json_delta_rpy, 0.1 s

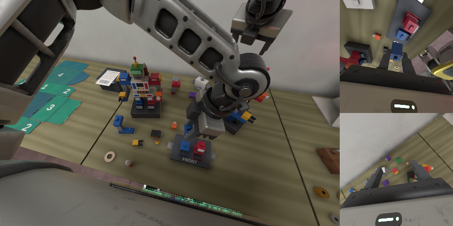R 560 -154 274, 55 -28 -79, -46 -89 0, 79. L 287 -6 135, -4 31 -95, -99 -16 -1, 31. Base. Head 12 54. Camera 111 15 454, 58 12 -81, 21 -98 0

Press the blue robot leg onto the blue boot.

{"left": {"position": {"x": -3.2, "y": -0.8, "z": -13.2}, "rotation": {"roll": 1.3, "pitch": 0.0, "yaw": -2.7}, "grip": 0.00}}
